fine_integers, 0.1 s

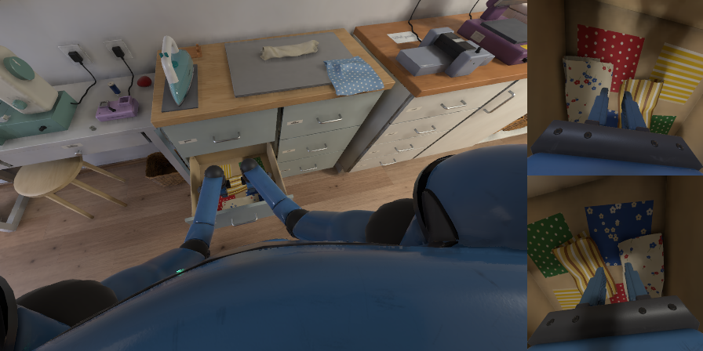R 499 -42 470, 5 1 -100, -100 0 -5, 34. L 498 104 469, 5 0 -100, 100 1 5, 26. Base. Camera 94 -15 1334, 46 -11 -88, -23 -97 0
49868,-4211,46985,-21986,21903,-404,3423,49789,10383,46944,21893,22071,527,2558,0,0,0

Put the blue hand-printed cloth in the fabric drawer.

49922,-4232,50249,-21767,21681,-898,7423,49895,10145,50209,21750,21737,982,6558,-5,10,1
